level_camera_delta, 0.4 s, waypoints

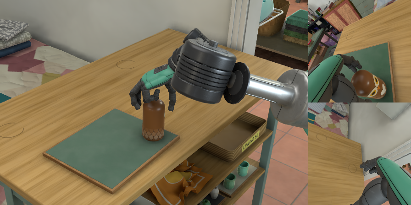R 314 398 1335, 0 100 0, -44 0 90, 96, tips 15 -12 123, 21 106 124, 4 106 125, -13 107 122, -28 104 102. L 18 638 1048, -1 100 -1, 99 1 -13, 74, tips 15 -3 124, 24 -92 125, 6 -92 125, -10 -40 62, -21 -40 57. Camera 753, 1 52 86, 100 -3 0

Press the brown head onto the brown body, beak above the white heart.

R500500500 L503434483500513500502t500501500i500499500m500499500r500500503l500500502
